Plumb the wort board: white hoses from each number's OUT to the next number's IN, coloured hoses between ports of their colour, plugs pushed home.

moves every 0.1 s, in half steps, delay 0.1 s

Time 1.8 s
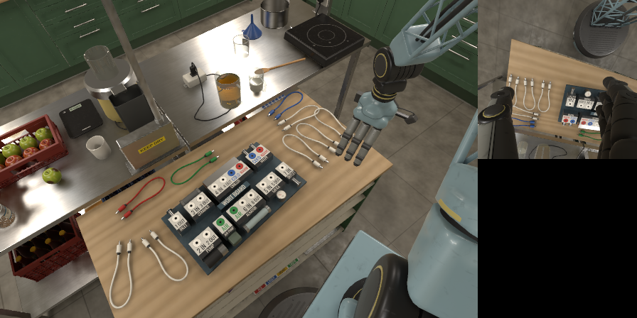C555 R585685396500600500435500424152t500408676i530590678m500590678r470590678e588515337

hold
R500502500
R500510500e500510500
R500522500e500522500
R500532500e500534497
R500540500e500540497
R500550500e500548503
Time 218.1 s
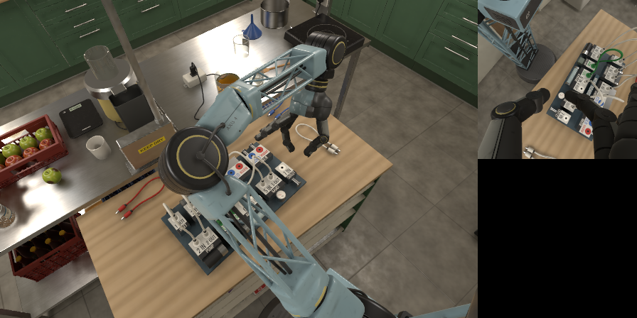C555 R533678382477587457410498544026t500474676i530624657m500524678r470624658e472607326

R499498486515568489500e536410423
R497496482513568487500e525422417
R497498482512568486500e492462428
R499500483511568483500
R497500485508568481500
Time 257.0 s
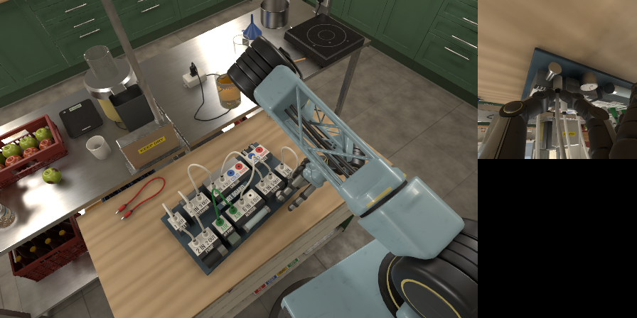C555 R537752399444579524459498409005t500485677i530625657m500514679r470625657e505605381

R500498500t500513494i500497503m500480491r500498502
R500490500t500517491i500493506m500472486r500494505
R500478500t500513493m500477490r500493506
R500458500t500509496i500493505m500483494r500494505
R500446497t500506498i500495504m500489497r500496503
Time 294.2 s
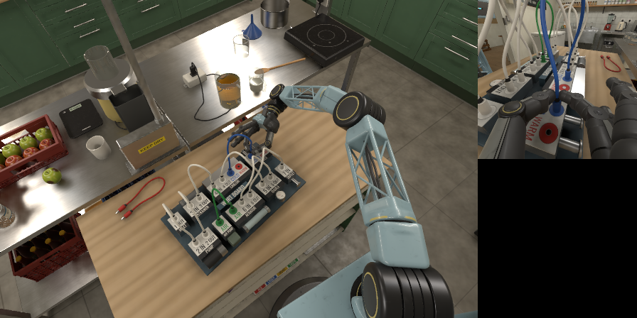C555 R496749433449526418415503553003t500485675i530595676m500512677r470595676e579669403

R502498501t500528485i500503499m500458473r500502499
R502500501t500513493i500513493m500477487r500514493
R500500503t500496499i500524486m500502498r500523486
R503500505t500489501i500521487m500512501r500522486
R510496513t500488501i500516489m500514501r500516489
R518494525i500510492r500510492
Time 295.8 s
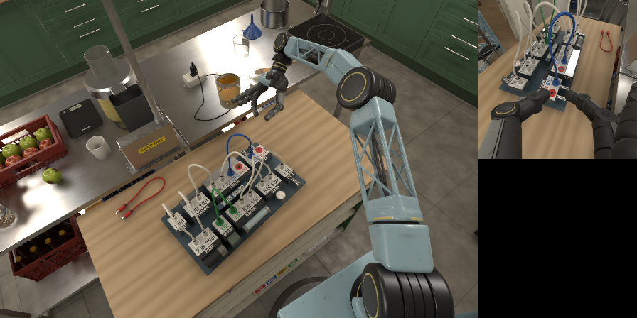C555 R508716459465569437413502550026t500474676i530625657m500524678r470622659e574636398

R469398521550478474500
R445404506552470478500
R422418490552460481500
R398438472547450487500
R379460458540442492500
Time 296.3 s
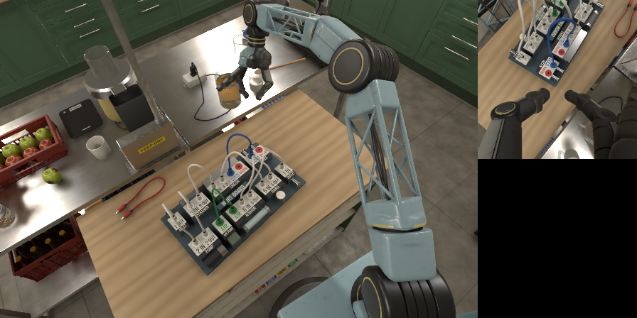C555 R494694460493595468403501523026t500474676i530625657m500524678r470622659e558608385

R370480446532440496500e431452455
R369494442527440499500
R370502438522442502500
R371508436517444504500
R372512435515444507500
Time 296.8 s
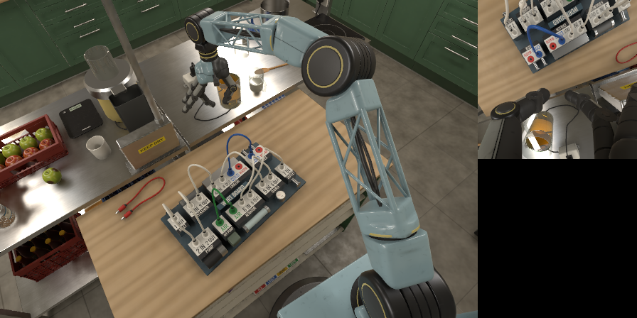C555 R460692446505599490404502471026t500474676i530625657m500524678r470622659e540600375

R377516436512444507500
R378514434512444507500e450508484
R376516433512444510500
R376516433511444512500
R378514434511444515500
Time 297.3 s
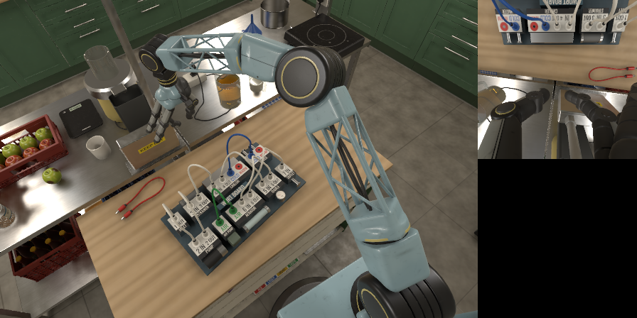C555 R428697429500600502430501429026t500474676i530625657m500524678r470622659e527602371

R378514434510444516500
R381516434509442518500
R382520432506440518500e462534502
R383524434506438518500e462544508
R388534432503436518500
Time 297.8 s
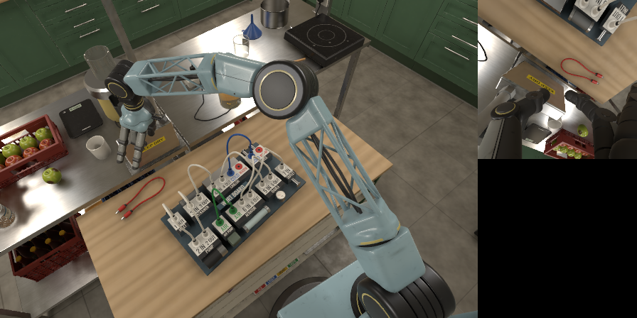C555 R397701412484599505475501403026t500474676i530625657m500524678r470622659e515609369

R390546432500434516500
R398562432499432510500
R406580434499432504500
R421594436500434497500
R434606439502436494500
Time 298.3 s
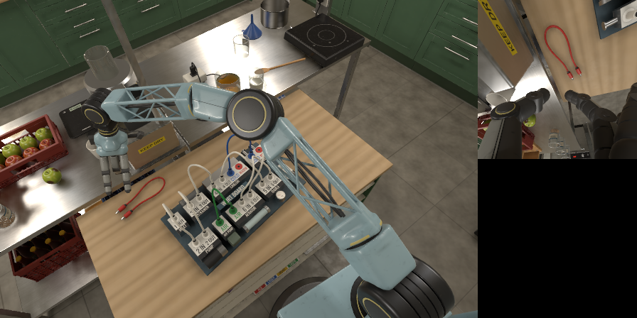C555 R373716396478597494529500404026t500474676i530625657m500524678r470622659e501626369

R445616444506440490500
R454622449510444488500
R465618458510452488500e425608440
R476606467509464492500e448594456
R489588483507478495500
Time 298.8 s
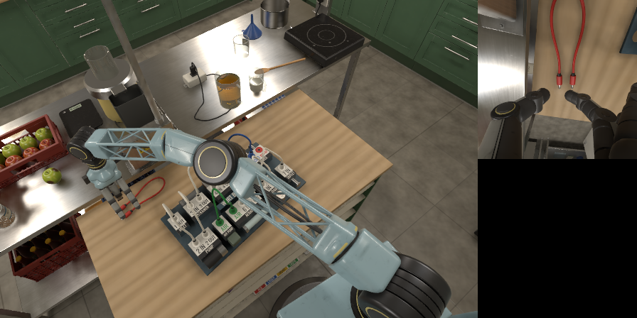C555 R361748382493599491573499431026t500474676i530625657m500524678r470622659e475660355

R496562492
R500538497503498500500
hold
hold
hold
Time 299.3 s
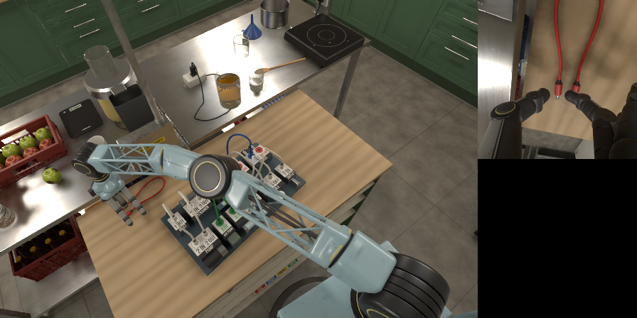C555 R361757381494600493576500435026t500474676i530625657m500524678r470622659e473666352

hold
hold
R501510498t500502500m500498500r500503498
R501520496500502500500t500501500m500499500
R501528496500504500500t500509497i500498501m500487496r500500499
R501526496t500502500i500500499m500499500r500501499
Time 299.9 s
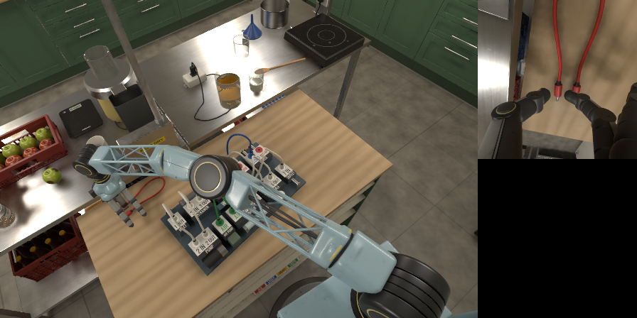C555 R361760381494600493575500434024t500475676i530625657m500523678r470624658e473667352

R503522497t500503499i500500499m500496499
R501520498t500511497i500497503m500486495r500497503
R500518500t500500501i500501500m500501501r500501500
R500516500500502500500t500504499i500499502m500495499r500498501
R500514500t500495502i500502498m500510504r500502498
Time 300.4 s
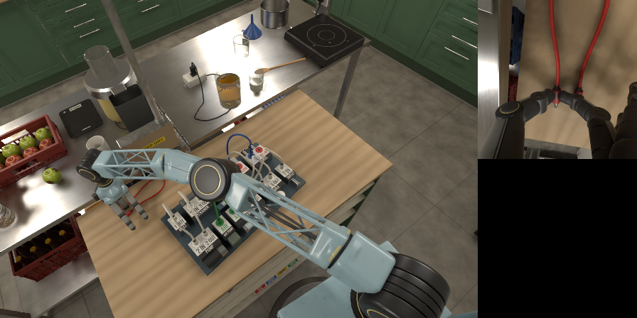C555 R361765380494600493574500433006t500483674i530624658m500512675r470624658e473670352

R500516500t500496501i500501499m500508503
Rm500509503r500503497
Rt500496501m500505502
hold
Rt500496502r500503497
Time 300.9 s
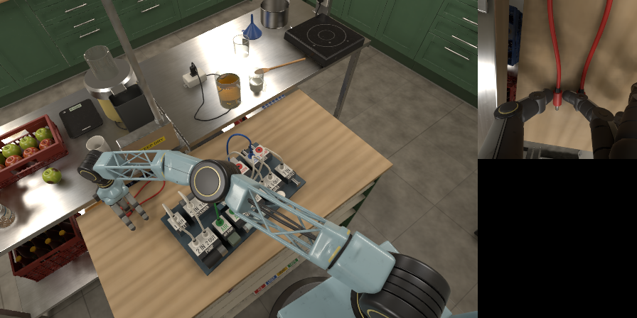C555 R361767381494600494574500433016t500480675i530625657m500519678r470619662e473671352

Rt500496502m500505502r500503497
Rt500498501m500501501r500506495
R500508497t500503500m500496500
Rt500504500m500495500
Rm500495500
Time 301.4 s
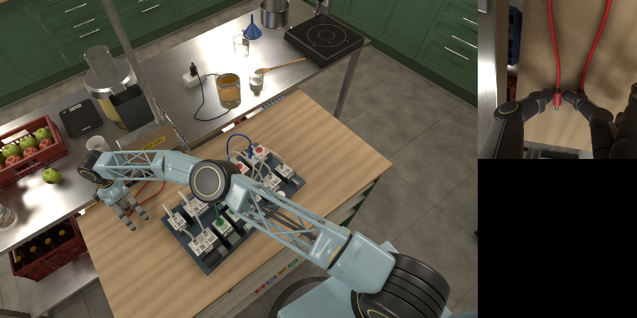C555 R361767381494600494574500433015t500480675i530625657m500518678r470623659e473671352

R500508497t500499500m500498499
R500506497t500511495i500496503m500481491r500499501
Rt500523489i500493506m500464480r500495504
R500504497t500532483i500493506m500454471r500491507
Rt500531484i500492506m500456472r500491507
